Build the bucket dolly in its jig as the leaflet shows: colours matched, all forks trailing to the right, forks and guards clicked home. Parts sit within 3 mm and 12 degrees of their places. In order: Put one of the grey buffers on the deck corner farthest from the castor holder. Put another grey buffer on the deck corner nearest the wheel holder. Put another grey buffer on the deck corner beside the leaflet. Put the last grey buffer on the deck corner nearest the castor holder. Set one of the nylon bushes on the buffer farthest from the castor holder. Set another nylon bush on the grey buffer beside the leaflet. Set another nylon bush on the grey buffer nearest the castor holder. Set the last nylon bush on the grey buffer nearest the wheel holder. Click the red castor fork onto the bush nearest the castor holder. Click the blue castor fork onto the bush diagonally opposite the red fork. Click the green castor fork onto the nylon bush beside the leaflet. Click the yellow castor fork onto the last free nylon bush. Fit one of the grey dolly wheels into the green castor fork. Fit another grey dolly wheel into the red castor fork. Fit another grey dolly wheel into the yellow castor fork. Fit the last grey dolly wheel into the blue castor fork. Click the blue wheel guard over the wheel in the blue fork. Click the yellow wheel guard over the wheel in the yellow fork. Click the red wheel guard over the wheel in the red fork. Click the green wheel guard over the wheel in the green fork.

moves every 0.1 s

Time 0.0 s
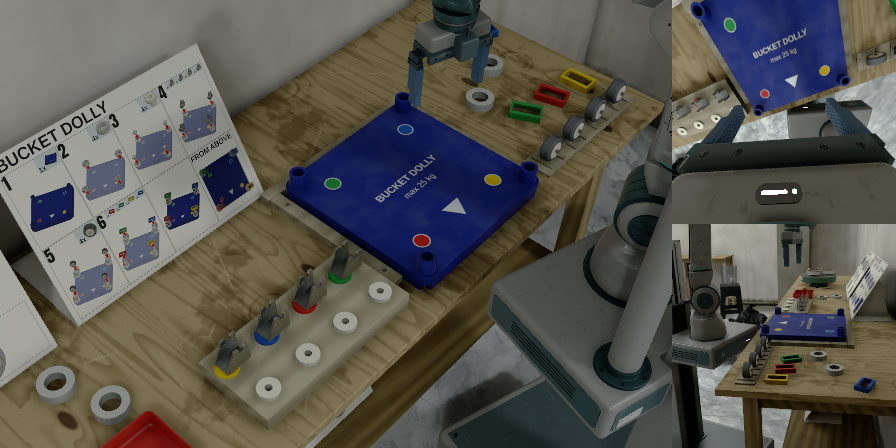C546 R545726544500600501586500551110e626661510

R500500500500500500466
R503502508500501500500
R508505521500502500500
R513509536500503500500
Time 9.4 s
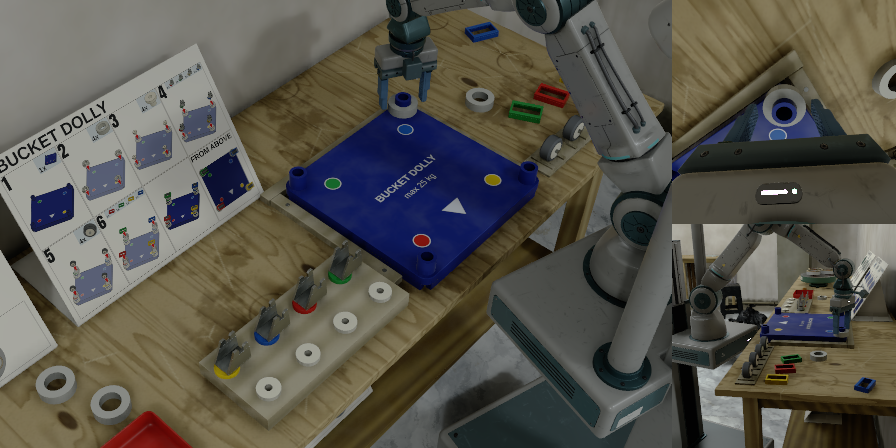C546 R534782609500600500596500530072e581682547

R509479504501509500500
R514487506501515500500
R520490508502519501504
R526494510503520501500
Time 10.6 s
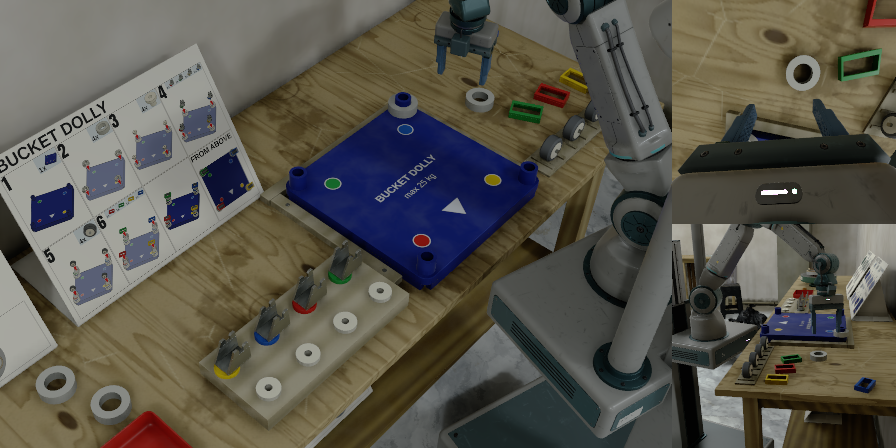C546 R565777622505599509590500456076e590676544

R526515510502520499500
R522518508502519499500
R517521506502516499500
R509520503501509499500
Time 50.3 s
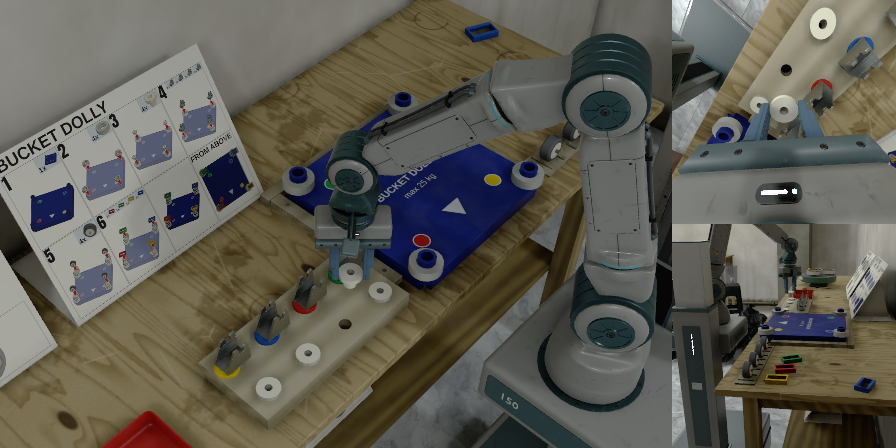C546 R506769484499600500400499498037e580664467

R512494557500504503500
R512495558500503503500
R512496557501503502500
R513497557501503501500
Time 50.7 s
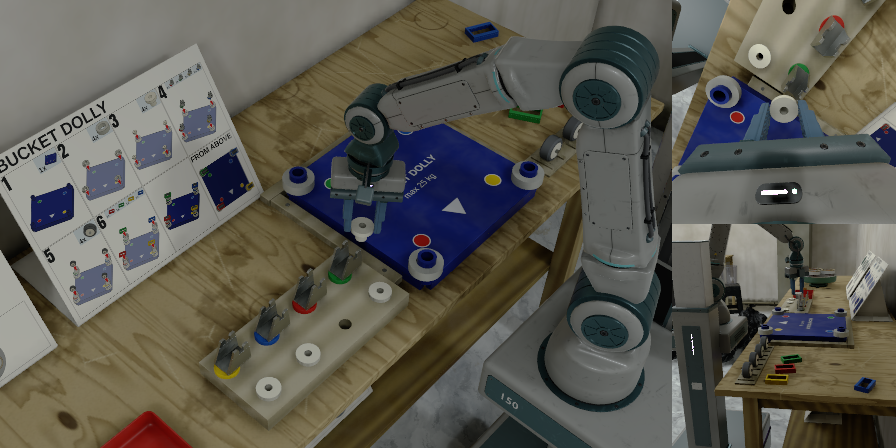C546 R512766510495600500400495503037e581664471

R513498557501503502500
R513498558500503502500
R513498558500503502500
R512499558
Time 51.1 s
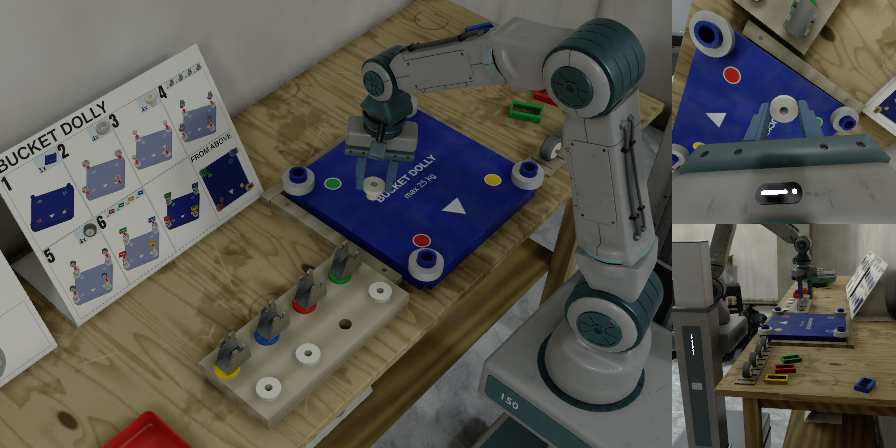C546 R517765533492600500401493508037e577666479

R513499558501502502500
R513500558501503502500e492510529
R513500558501503502500
R513501558501503502500
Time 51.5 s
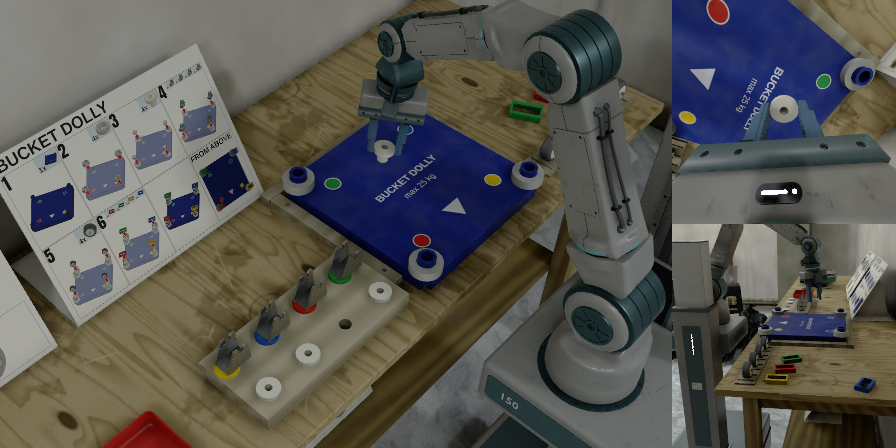C546 R523765556490600501401490511037e574670490

R512501557501503502500
R513502557501503502500
R513502558500503502500
R513503558500503502500
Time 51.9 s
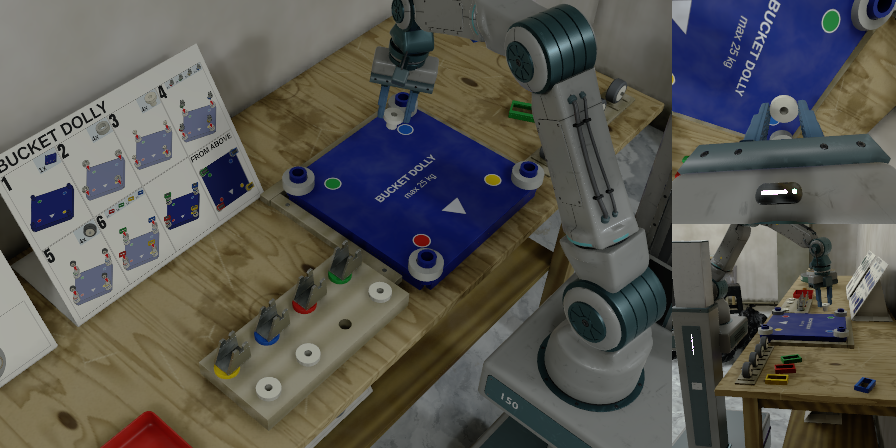C546 R528766579488599502402488515037e571677504

R512504558501503502500
R512506556501504502500
R511508551501504503500
R509509543501503503500
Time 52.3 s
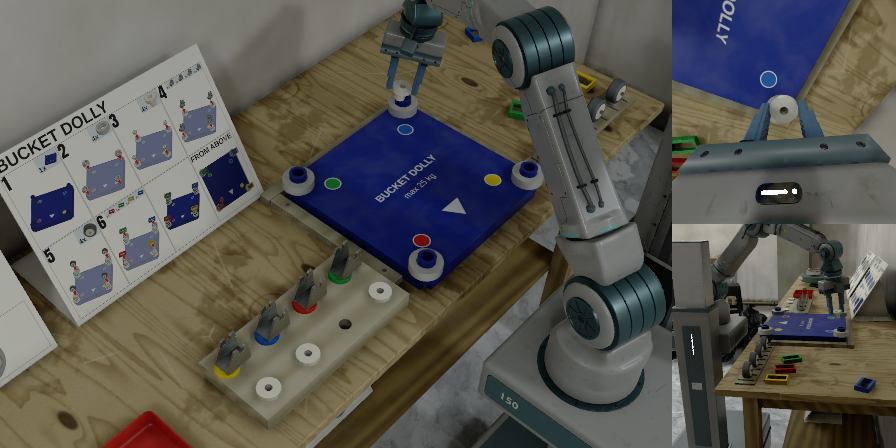C546 R532768599485599502403485519037e570688520

R505509527501502502500
R502509512
R500506503
hold
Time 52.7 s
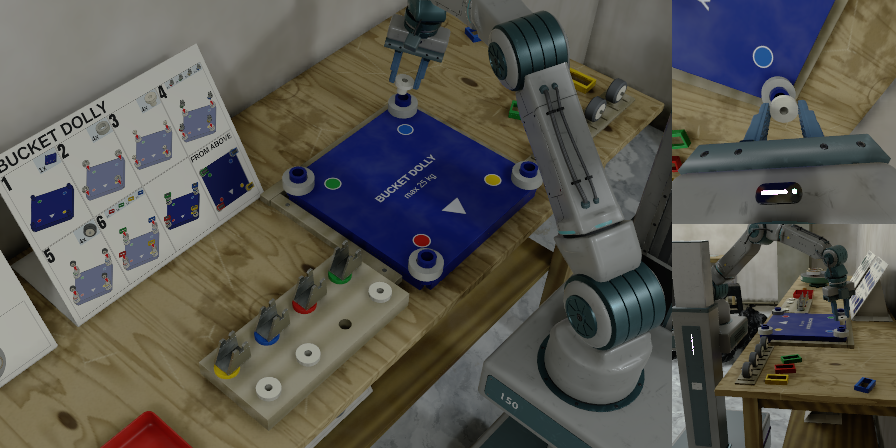C546 R534772609483599503404483521037e570693525

hold
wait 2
R502502499
R503504498
R502505499
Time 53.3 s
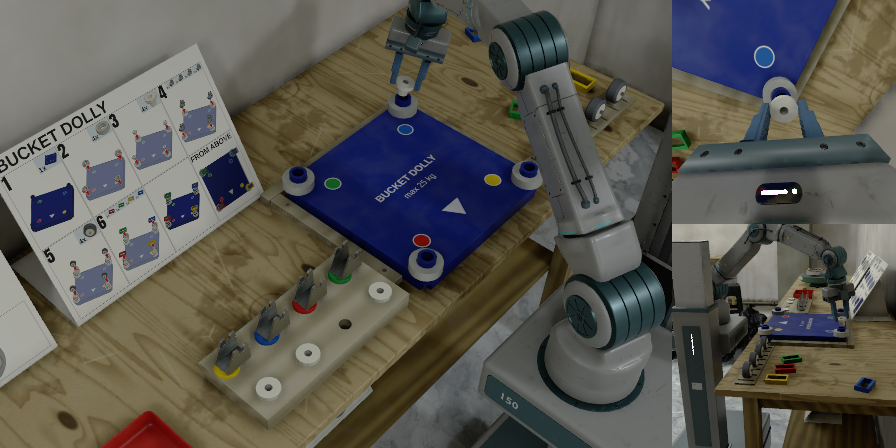C546 R535772609483599503404483521037e570693525

R501505500
R500506500
R501506499
R500506499500500497500
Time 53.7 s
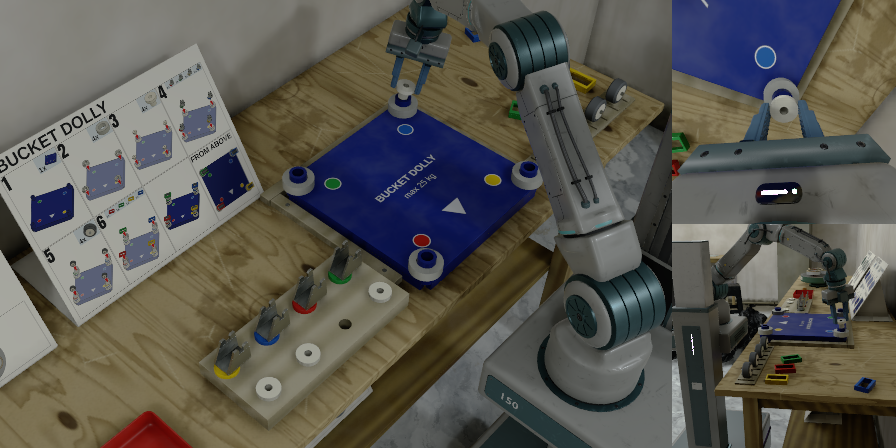C546 R535775609483599503404483521037e570694526

R499504500499500493500
R498503500498500490500
R498504500497500490500
R498504500498500491500
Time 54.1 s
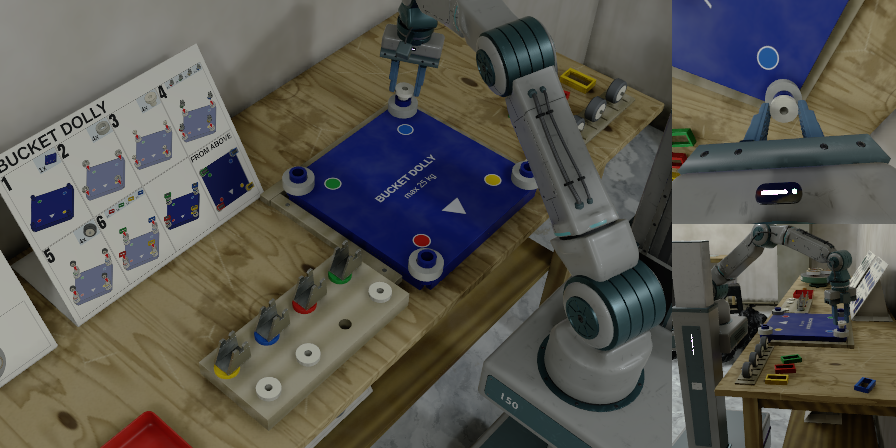C546 R535776609493600502403493521037e565697527

R498505500499500493500
R499505500
R500506500
R500506500
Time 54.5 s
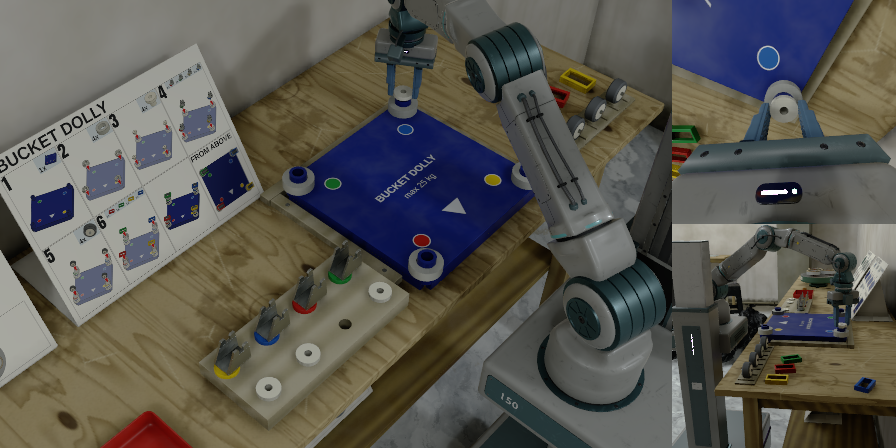C546 R534779609501600500402501522037e563700528

R500504500
R500502500
hold
hold
R500500500499500500515
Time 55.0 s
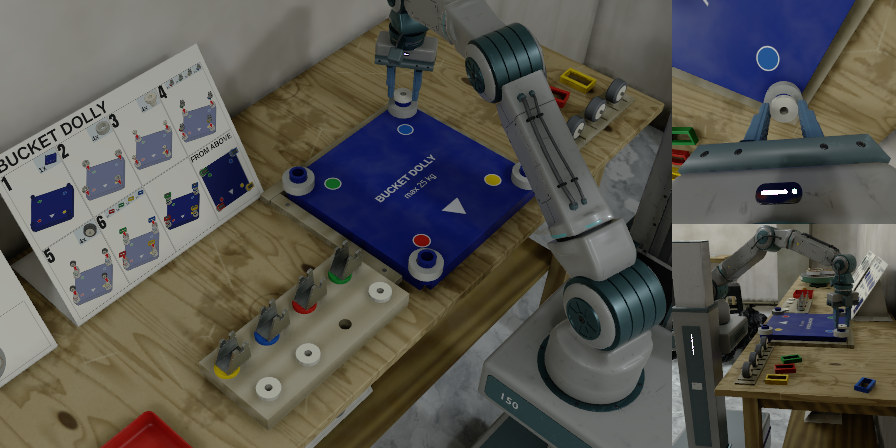C546 R534780609500600500402500522037e563701528

hold
R500500500500500500500
hold
R500496498
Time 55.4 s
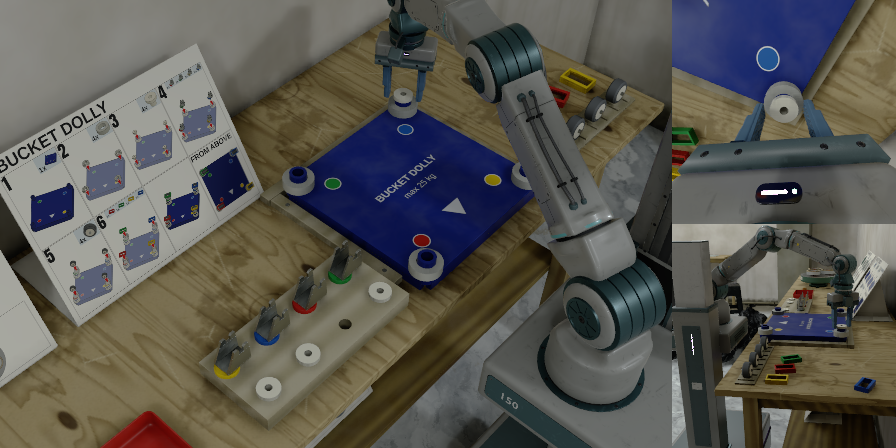C546 R534780609500600500402500522052e563701528

R498487496
R495481485500498500500
R489481468500495500500
R484487453500494500504
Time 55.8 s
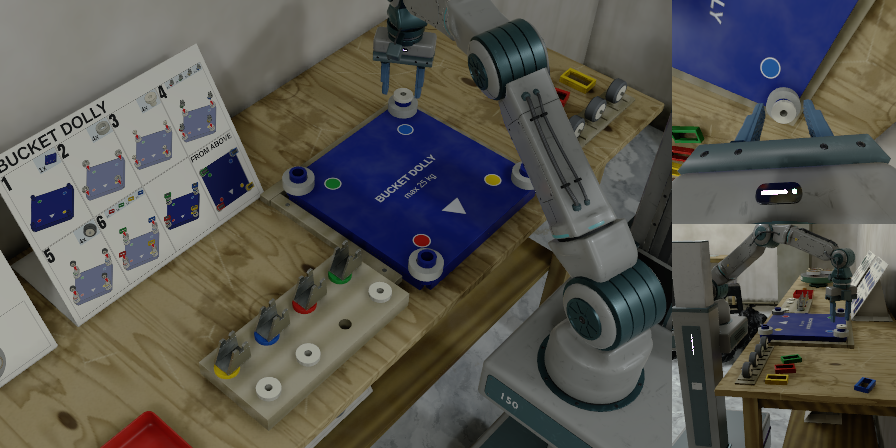C546 R532774603500600500402500519052e563695523

R481490446500494500500
R481493445500494500500
R481494444500494500500
R480495444500495500500
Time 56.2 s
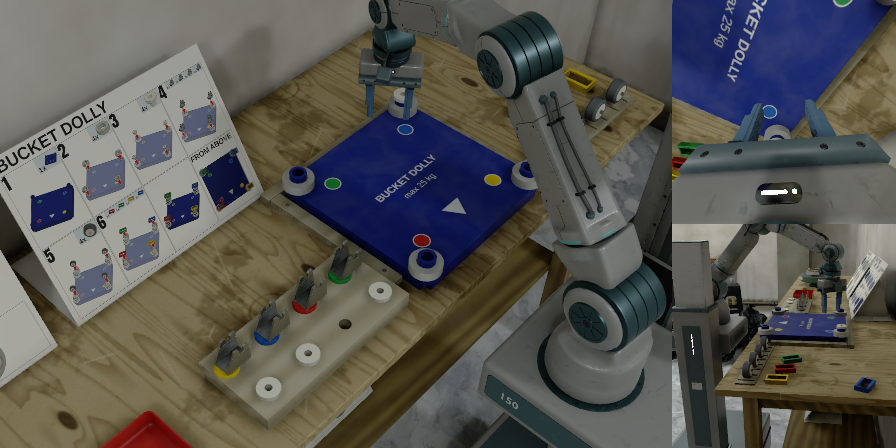C546 R524771581500600500401500510056e563683508

R480496443499495500500
R480497444499495500500
R481497444500496500500
R481497444500496499500
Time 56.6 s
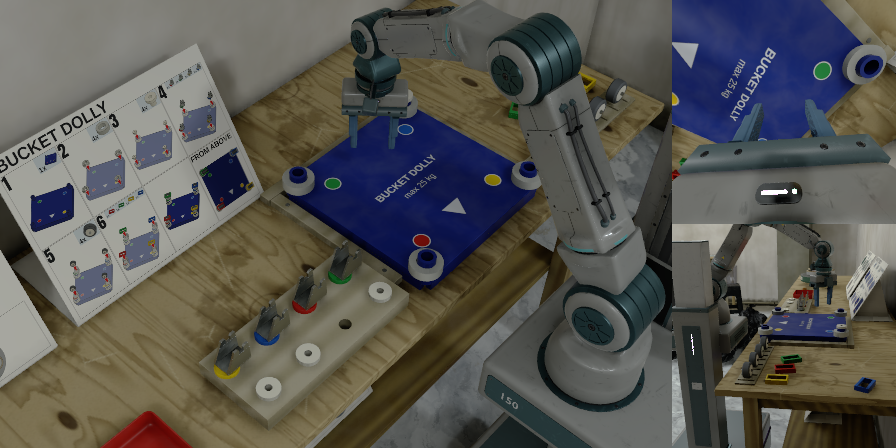C546 R516769559500600500400500504056e565675494

R481498444499496500500
R480499444499496500500
R480499444500496500500
R480499443500496500500
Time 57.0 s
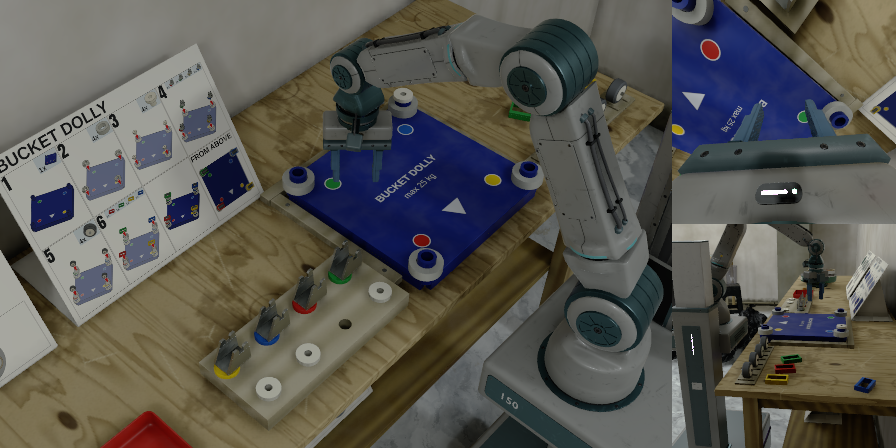C546 R508769536500600500400500498056e567670484

R481499444500496500500
R481499445499496500500
R480500444499496500500
R480501444500496500500
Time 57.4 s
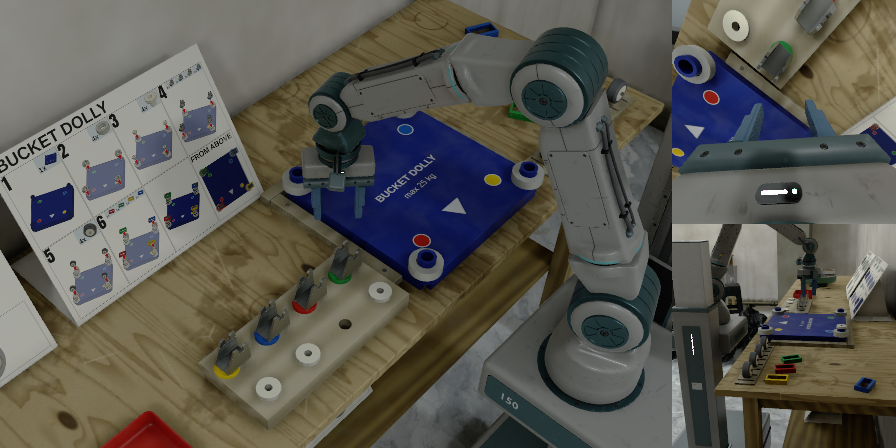C546 R500769514500600500400500493056e568668476

R480501444500495500500
R480500444500495500500
R480500444500496500500
R480501444500496500500
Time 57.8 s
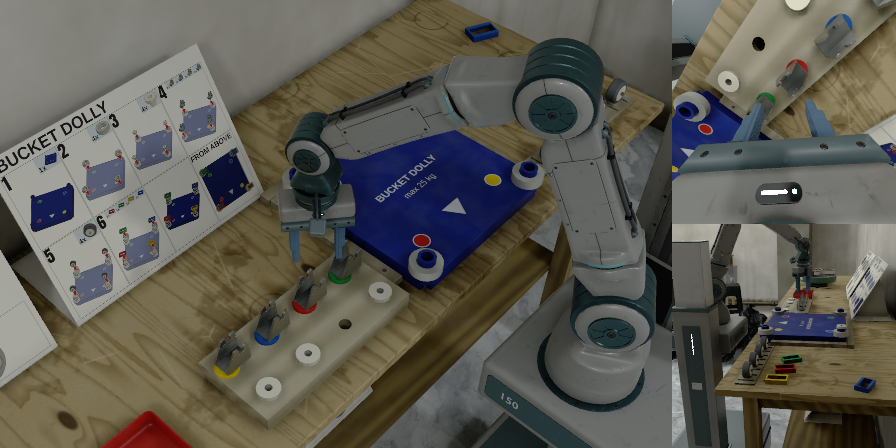C546 R492769491500600501401500487056e566668470

R481502444499495500500
R480503445499495500500
R480504444500495500500
R480504444500494500500
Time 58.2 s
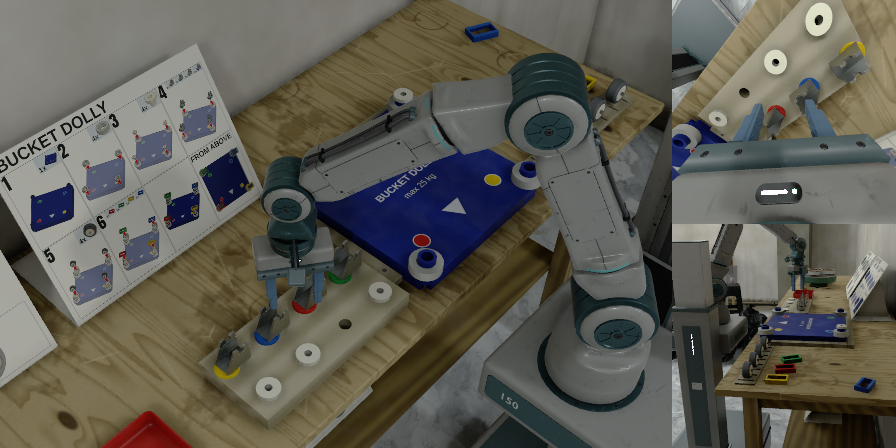C546 R484770469500600500402500480056e561670464

R481505444500493500500
R482507449500494500500
R484510456500495500500
R489516469499496501500
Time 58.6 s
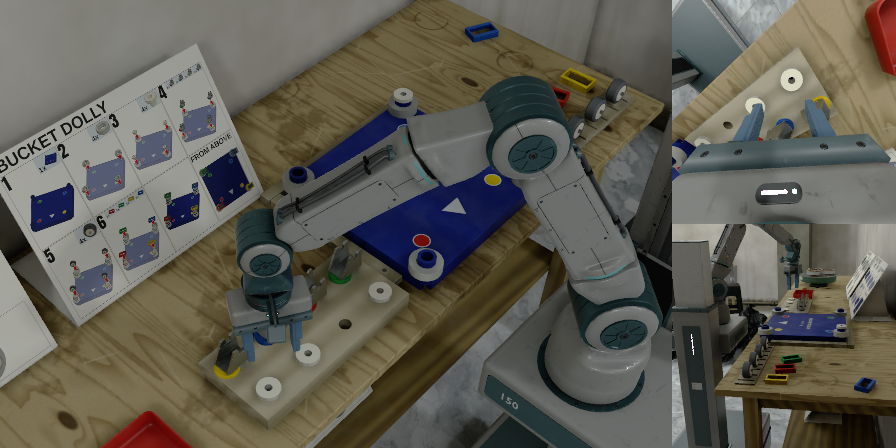C546 R477773448501600501404501472056e554673458

R494525485
R499528496
R500523501500500500500
R500513501
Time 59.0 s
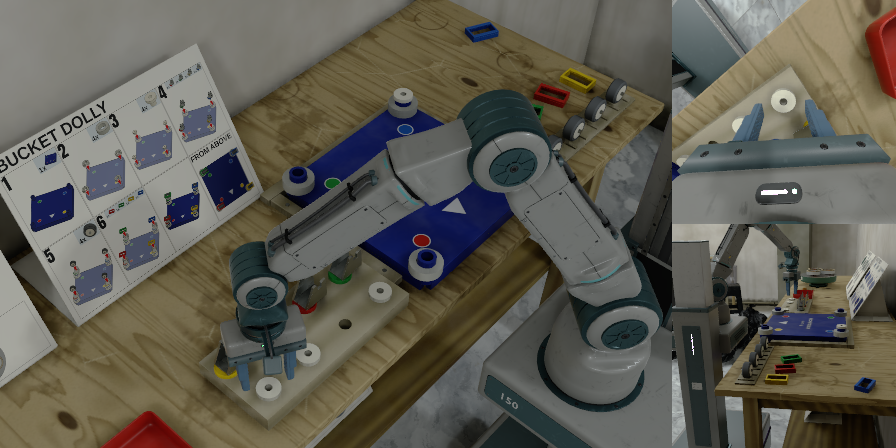C546 R475782444500600500405500470056e549677457

hold
hold
hold
R501506500
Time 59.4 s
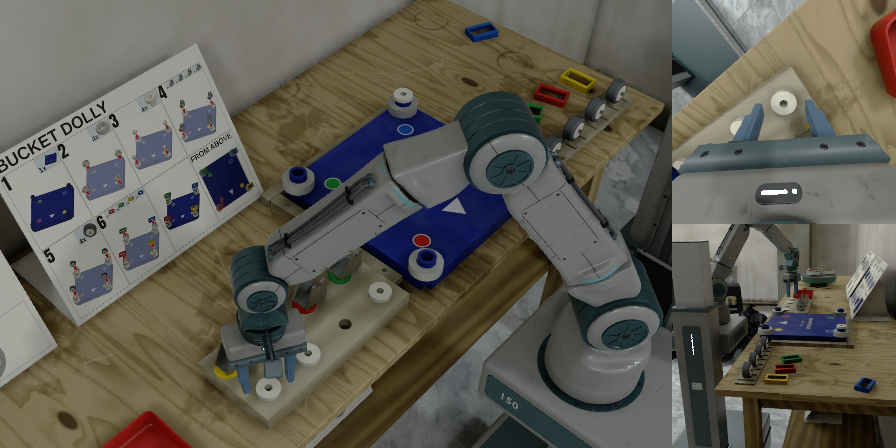C546 R475784444500600500405500470056e548677457

R501512500
R500513500
R499509500
R500505500
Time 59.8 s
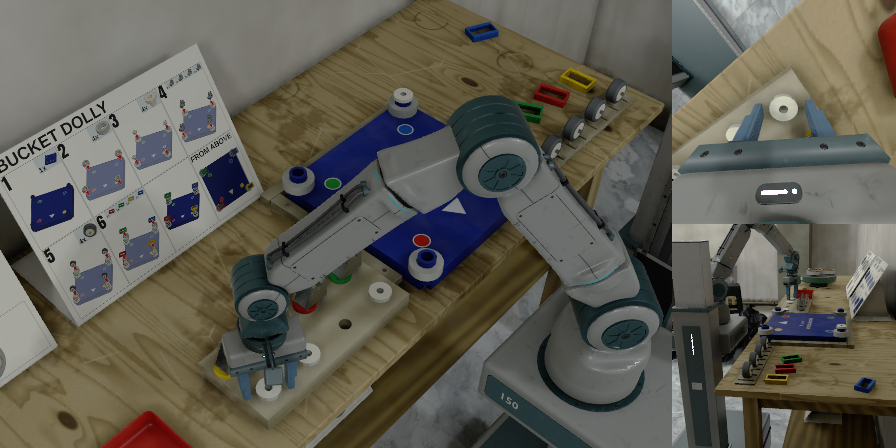C546 R475788444500600500405500470056e546678457

hold
hold
R500500500500500500467
hold
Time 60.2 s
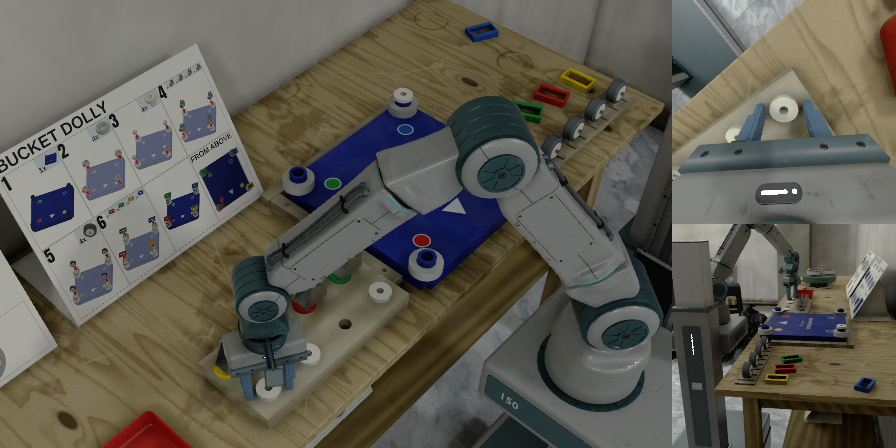C546 R475789444500600500405500470037e546679456

hold
hold
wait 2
R500485500
R500470500
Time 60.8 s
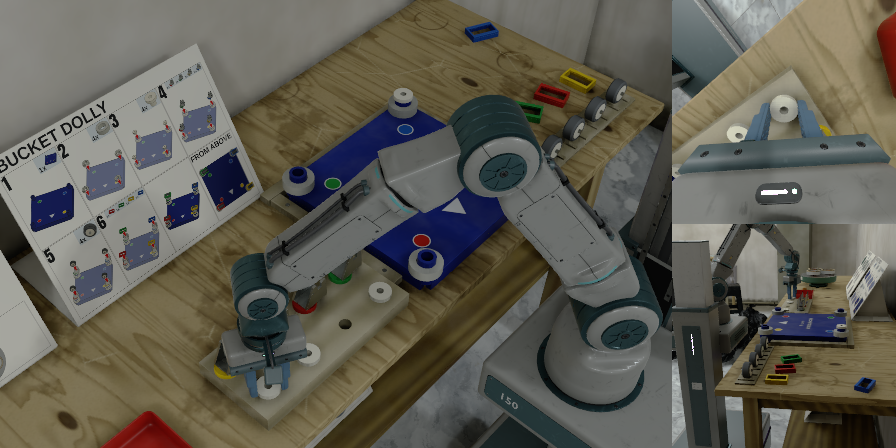C546 R475785444500600500405500470036e547678457

R500459500
R500459503
R501467515500500499500
R502476531501500498500
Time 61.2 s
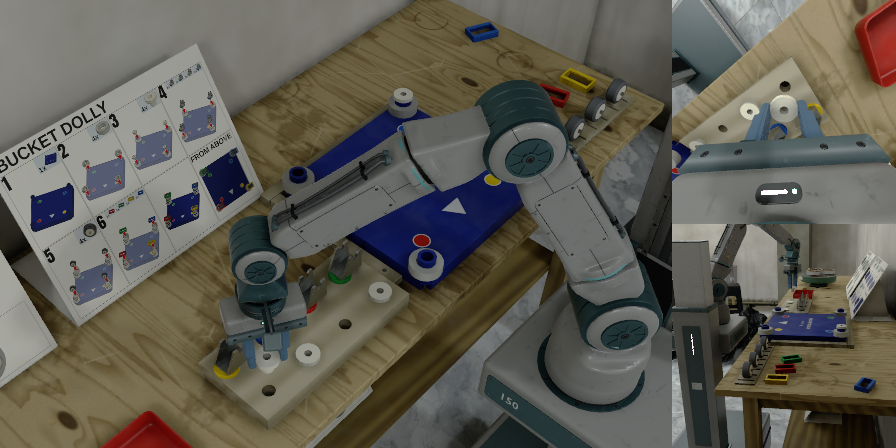C546 R476772446500600500405500470036e554674458

R503486546501500497500
R503490554501500497500
R504493557501500497500
R504494558501500497500
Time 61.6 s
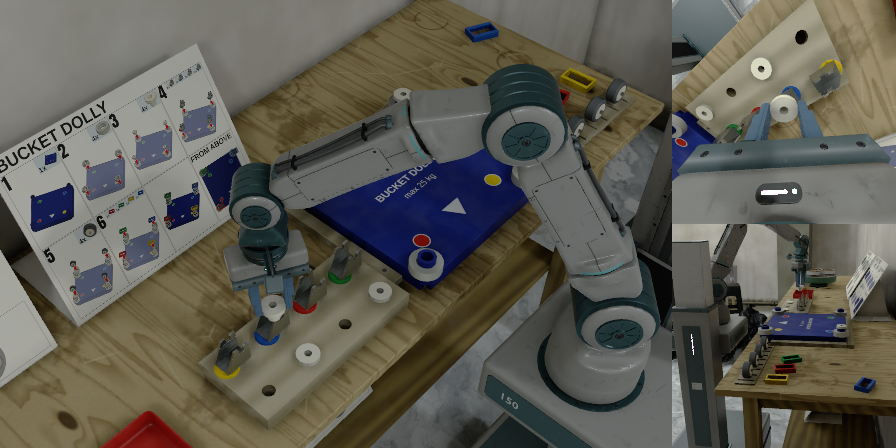C546 R477767469505600501405505470036e555673464

R503496558
R503497558501500498500
R504498558501500498500
R504499558501500498500
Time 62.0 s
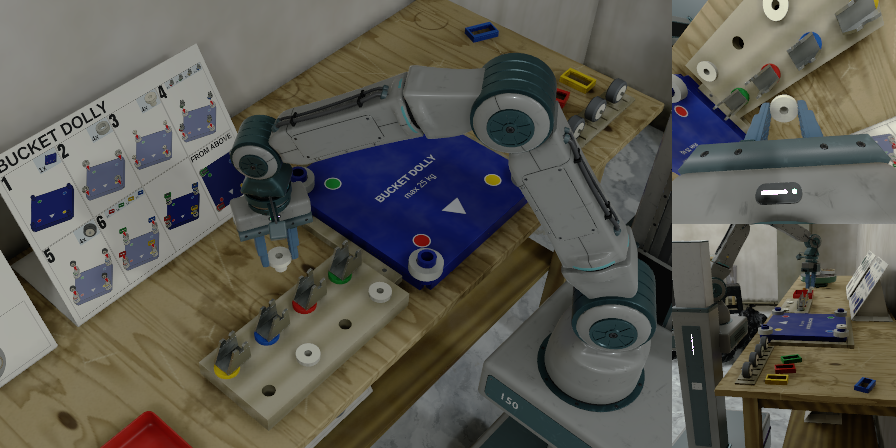C546 R479765493508600502405508470036e554674471

R503499558501500498500
R503499558501500498500
R503501558501500498500
R503502558501500498500
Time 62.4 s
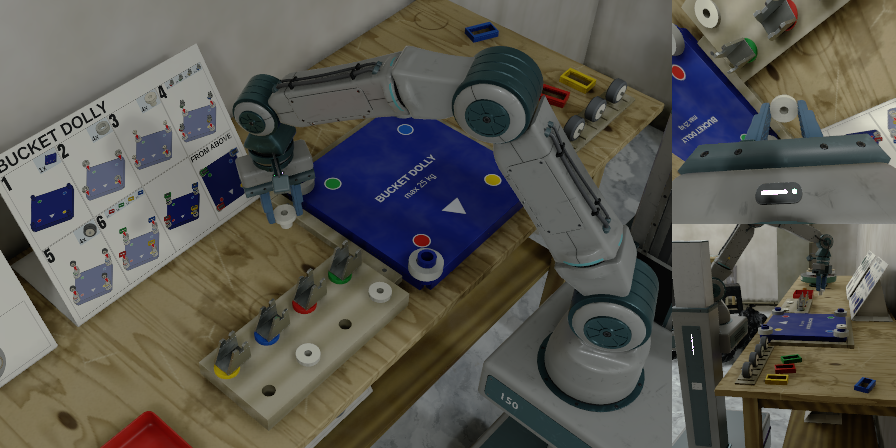C546 R480765513510599503405510470036e551677480

R504502559501500498500
R504502558501500498500
R503504558501500498500
R503506557501500497500
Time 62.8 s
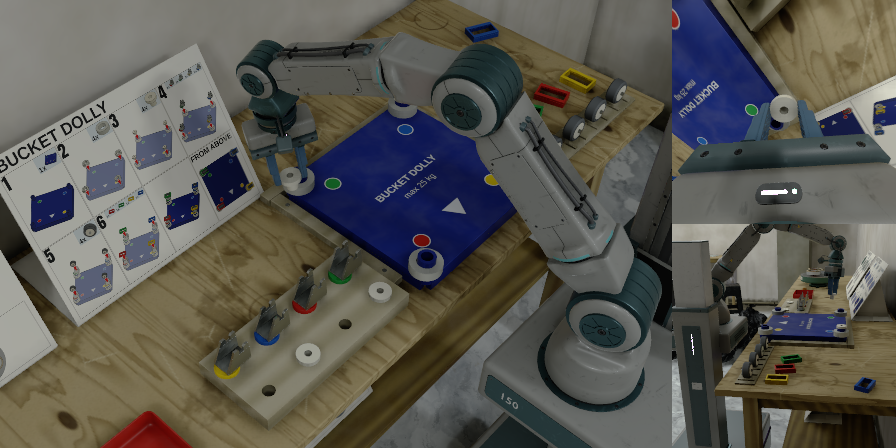C546 R482766536513599504406514470036e546684490

R503508551501500497500
R503509542501500498500
R502510526501500499500
R501510513
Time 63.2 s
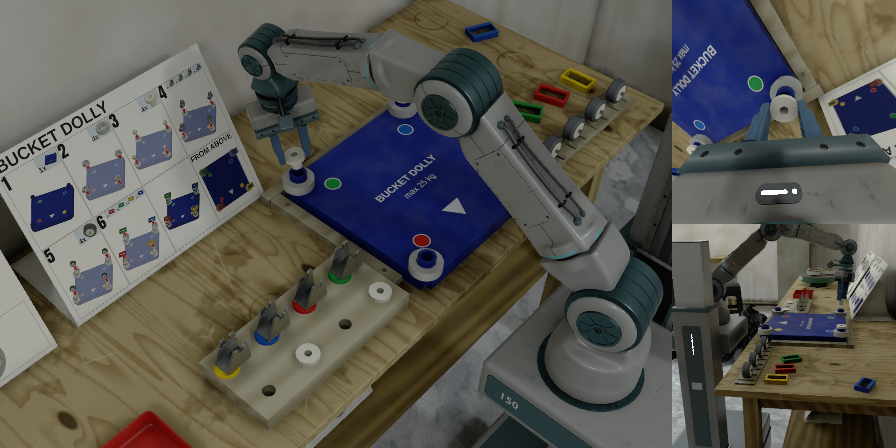C546 R483771554516599505406517470036e542692500

R500506503
hold
hold
hold
R500501500
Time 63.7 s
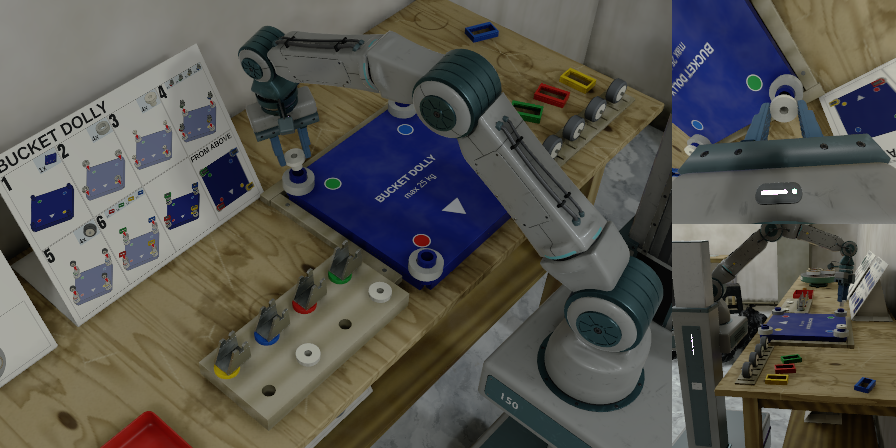C546 R483772555516599505406517470036e542693500

R501503499
R502505499
R502506499
R501506500
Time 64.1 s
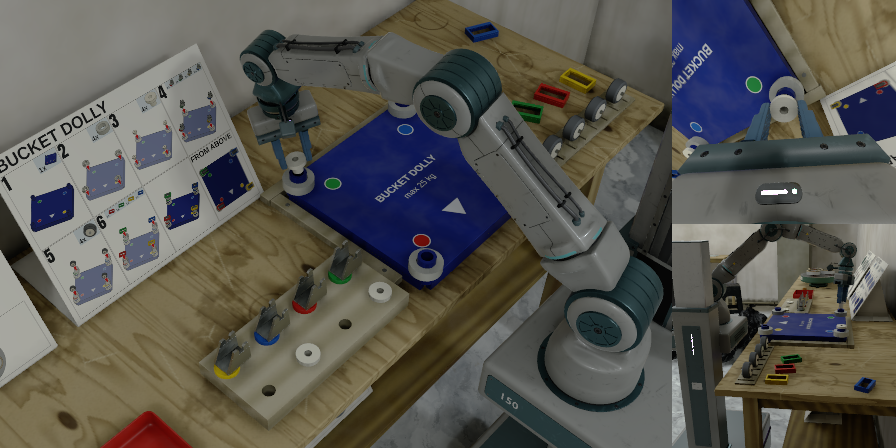C546 R483774554516599505406517470036e542693500

R500506500
R499506500
R500505500499500503500
R501504500498500508500
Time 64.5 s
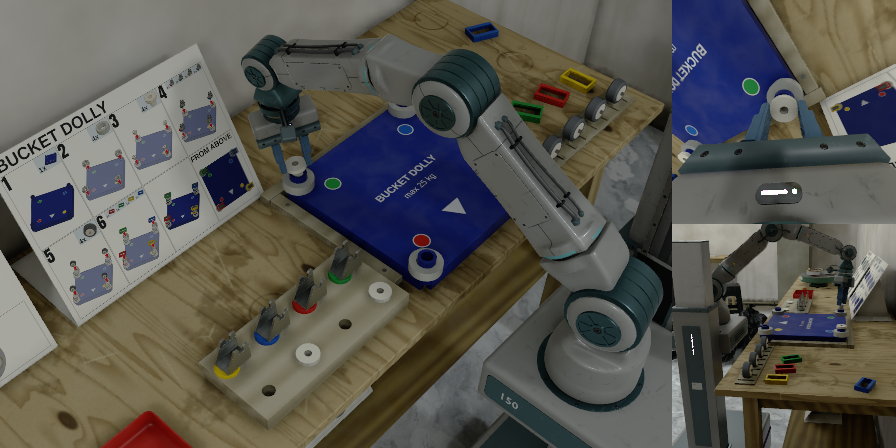C546 R483776554514599504406515470036e542693500

R503502500497500511500
R503503500497500510500
R502504501497500508500
R501506501
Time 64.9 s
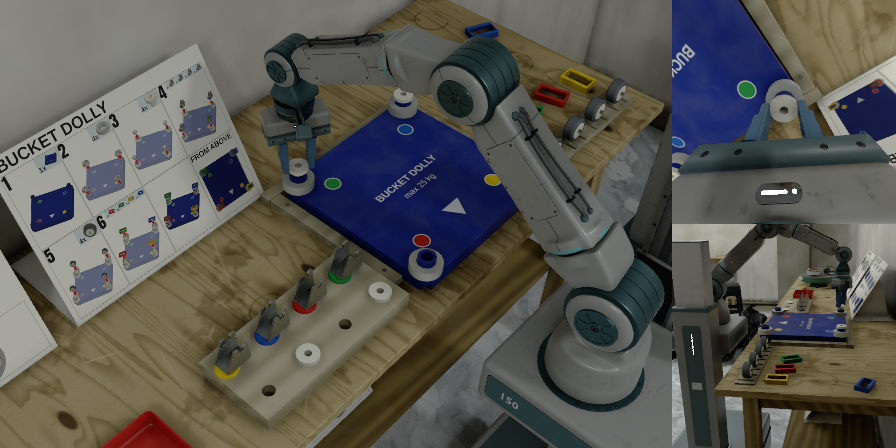C546 R484777555501600500405501470036e548689502

R500506500499500502500
R500506500
R500505500
R501503500
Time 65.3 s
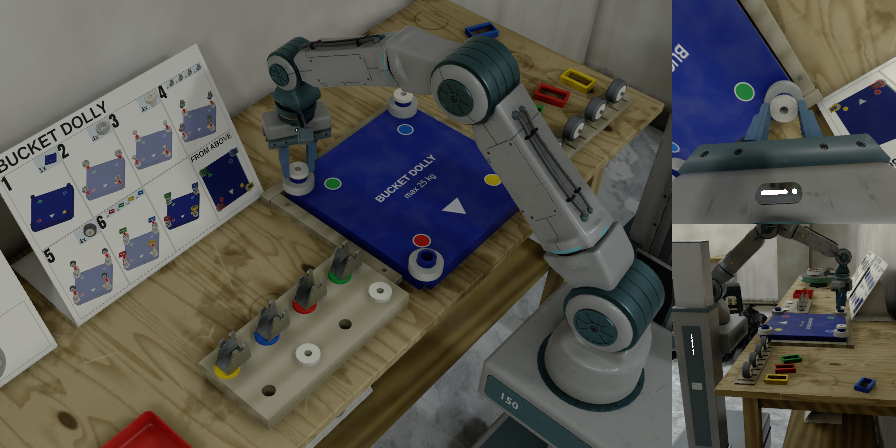C546 R484780555500600500405500470036e548689503

hold
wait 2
R500501500500500500517
hold
hold
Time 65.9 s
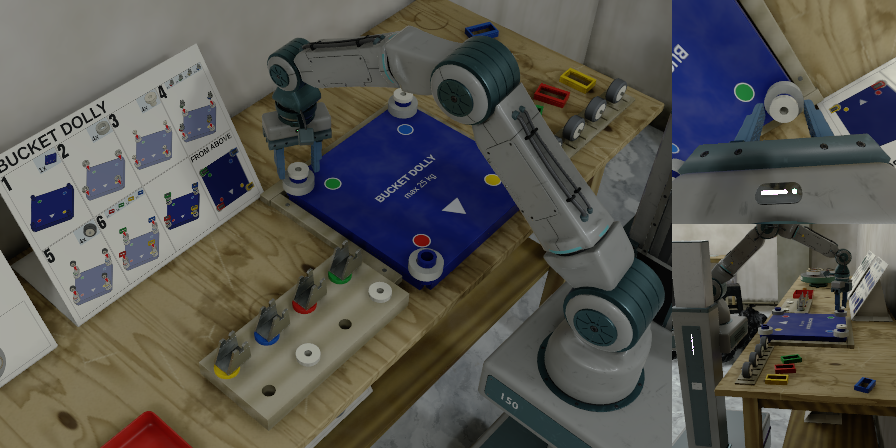C546 R484780555500600500405500470053e548689503

hold
R500495498
R500485495
R501478484
